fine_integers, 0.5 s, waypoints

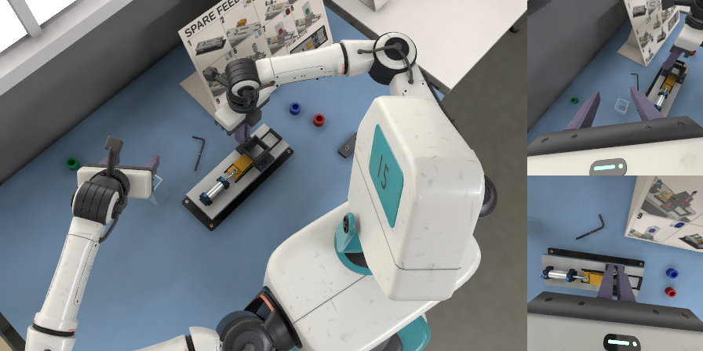R 478 -16 92, 0 0 -100, 25 -97 0, 9. L 491 241 218, 52 -37 -77, -58 -82 0, 72. Base. Camera 0 277 1197, 30 -24 -92, -53 -85 4
47835,-1635,9219,31173,3885,18,863,49073,24057,21829,26409,-8381,9576,7242,0,0,0

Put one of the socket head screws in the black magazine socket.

47730,-1709,8551,31161,3994,22,0,49087,24043,21837,26407,-8377,9576,7242,-13,1,-1
